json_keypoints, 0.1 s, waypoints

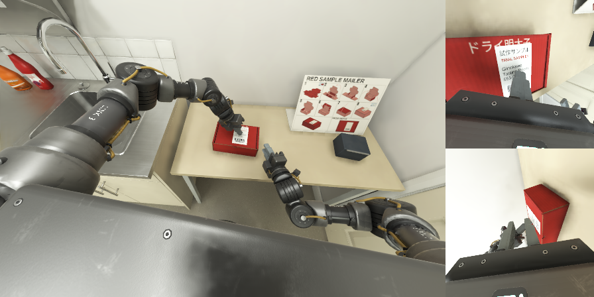R 504 -113 141, 92 35 -20, -21 -1 -98, 21. L 611 12 97, 7 -50 -86, -29 -84 46, 0. Base. Camera 117 13 696, 53 10 -84, 18 -98 0
{"right": {"points": [394.2, -154.7, 165.2, 508.5, -113.1, 161.0, 499.8, -113.4, 121.1]}, "left": {"points": [603.4, 72.2, 200.6, 608.4, 4.1, 101.5, 614.3, 20.9, 92.2]}, "base": [0.0, 0.0, 0.000]}

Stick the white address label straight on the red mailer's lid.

{"right": {"points": [392.5, -175.0, 169.6, 509.8, -133.3, 180.4, 495.3, -133.5, 111.9]}, "left": {"points": [605.1, 72.2, 192.7, 609.9, 4.3, 93.4, 615.7, 21.1, 84.2]}, "base": [0.1, 0.0, 0.001]}
